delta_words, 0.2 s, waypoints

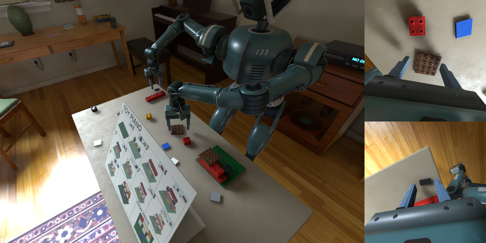R -188 602 1029, 0 100 0, 91 0 41, 46. L -38 603 639, 0 100 0, -100 0 -4, 78. Base. Camera 633, -2 66 75, 100 4 0

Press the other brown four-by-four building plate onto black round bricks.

R left 1 down 5 away 2 cw 1 L right 0 B500500500
